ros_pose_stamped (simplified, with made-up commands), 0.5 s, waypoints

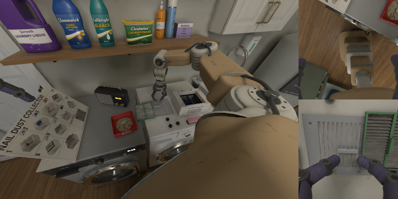R 402 -489 126, 0 0 -100, 56 83 -1, 25, tips 0 -21 146, 0 21 147. L 398 95 486, 0 0 -100, 0 -100 0, 126, tips 0 75 146, 0 -74 147. Base. Head -45 44. Camera 74 -61 645, 51 -51 -70, -71 -71 0
right_pose: {position: {x: 0.4024, y: -0.4888, z: 0.1261}, orientation: {x: -0.290, y: -0.957, z: 0.003, w: 0.001}}
right_gripper: {position: 0.0245}
right_thumb: {thumb_x: 0.0000, thumb_y: -0.0206, thumb_z: 0.1463}
right_index: {index_x: 0.0000, index_y: 0.0205, index_z: 0.1467}
left_pose: {position: {x: 0.3984, y: 0.0951, z: 0.4858}, orientation: {x: -1.000, y: 0.000, z: 0.001, w: 0.001}}
left_gripper: {position: 0.1261}
left_thumb: {thumb_x: 0.0000, thumb_y: 0.0746, thumb_z: 0.1460}
left_index: {index_x: 0.0000, index_y: -0.0741, index_z: 0.1465}
base: {forward: 0.0000, left: 0.0000, turn_left: 0.000}
head: {pan: -0.784, tilt: 0.769}

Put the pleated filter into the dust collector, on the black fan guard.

right_pose: {position: {x: 0.4677, y: -0.3981, z: 0.0687}, orientation: {x: -0.289, y: -0.957, z: 0.001, w: 0.002}}
right_gripper: {position: 0.0242}
right_thumb: {thumb_x: 0.0000, thumb_y: -0.0204, thumb_z: 0.1463}
right_index: {index_x: 0.0000, index_y: 0.0204, index_z: 0.1467}
left_pose: {position: {x: 0.3983, y: 0.0950, z: 0.4858}, orientation: {x: -1.000, y: 0.000, z: 0.001, w: 0.000}}
